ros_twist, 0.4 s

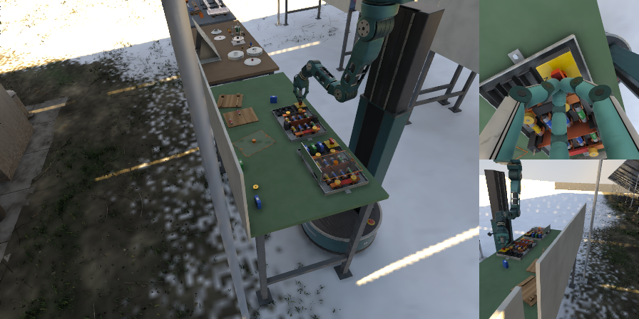R 100 -413 934, 0 0 -100, -38 93 0, 0, tips 0 -7 154, 9 5 153, -7 4 154. Base. Camera 1022 815 1890, -26 -68 -69, -89 44 -9

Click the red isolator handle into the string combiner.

twist: {linear: {x: -0.001, y: 0.001, z: -0.034}, angular: {x: 0.00, y: 0.00, z: 0.00}}
gripper: {position: 0.046}
thumb: {thumb_x: 0.000, thumb_y: 0.086, thumb_z: -0.073}
index: {index_x: -0.093, index_y: -0.052, index_z: -0.108}
middle: {middle_x: 0.095, middle_y: -0.056, middle_z: -0.111}
cmd_vel: {linear: {x: 0.000, y: 0.000}, angular: {z: 0.000}}
